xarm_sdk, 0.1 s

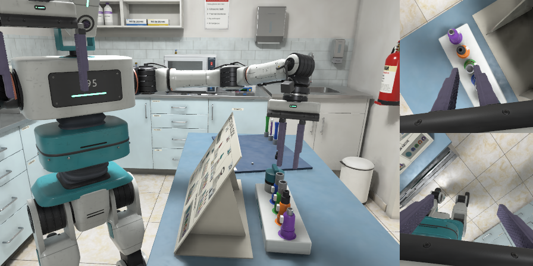R 344 -141 405, 0 0 -100, 0 -100 0, 128. L 591 364 190, 12 -21 -97, -89 -45 -2, 30. Base. Camera 1002 -264 495, -75 59 -30, 62 79 1
right.set_servo_cartesian([344.5, -140.6, 404.8, -180.0, 0.0, 0.0])
right.set_gripper_position(850)
left.set_servo_cartesian([590.5, 364.0, 189.7, -179.0, -13.9, -63.3])
left.set_gripper_position(196)
base.move(0.0, 0.0, 0.0)

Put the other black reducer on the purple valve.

right.set_servo_cartesian([344.7, -140.4, 404.8, -180.0, 0.0, 0.0])
left.set_servo_cartesian([556.9, 407.4, 181.3, -179.4, -11.7, -64.2])
left.set_gripper_position(223)
